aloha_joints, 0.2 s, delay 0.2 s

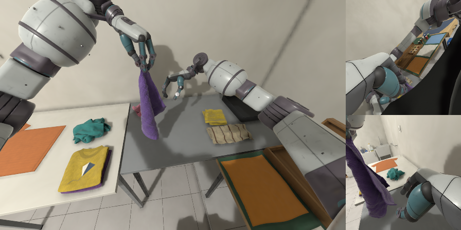R joints 95 36 -60 72 118 -79 -12, 784 -101 1047, -55 39 -74, 57 82 1, 41, tips 21 27 153, 30 88 154, 6 89 154. L joints 109 26 -53 81 122 -100 -56, 688 16 1250, -9 -15 -98, 52 84 -17, 0, tips 19 -49 154, 29 -62 155, 4 -61 154. Torso joints 451. Base. Head -10 42. Camera 213 -15 1414, 73 -13 -67, -17 -98 0
[1.908, 0.460, -0.932, 1.412, 2.132, -1.744, -0.976, 0.00, 0.019, -0.049, 0.154, 0.029, -0.062, 0.155, 0.004, -0.061, 0.154, 1.664, 0.635, -1.041, 1.248, 2.059, -1.379, -0.207, 0.34, 0.021, 0.027, 0.153, 0.030, 0.088, 0.154, 0.006, 0.089, 0.154, 0.451, 0.000, 0.000, 0.000, -0.175, 0.734]

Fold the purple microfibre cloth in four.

[1.908, 0.459, -0.932, 1.412, 2.132, -1.745, -0.977, 0.00, 0.026, -0.086, 0.137, 0.028, -0.038, 0.143, 0.007, -0.051, 0.148, 1.611, 0.639, -1.009, 1.254, 2.107, -1.357, -0.267, 0.20, 0.022, 0.036, 0.152, 0.030, 0.082, 0.153, 0.006, 0.084, 0.154, 0.451, 0.000, 0.000, 0.000, -0.176, 0.735]
